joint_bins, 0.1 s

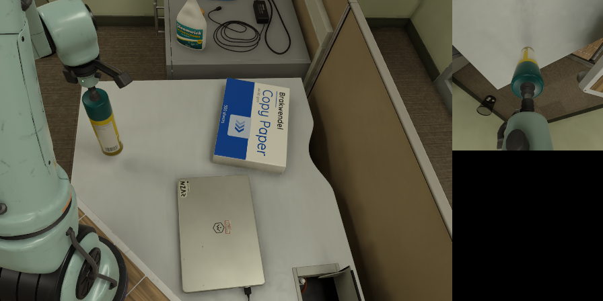R joints -30 19 29 136 -20 28 -46, 530 218 284, 0 0 -100, -85 -52 0, 0. Camera 308 -278 921, 44 27 -86, 65 -75 10

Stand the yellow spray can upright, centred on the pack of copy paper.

139 129 128 122 130 133 115 0
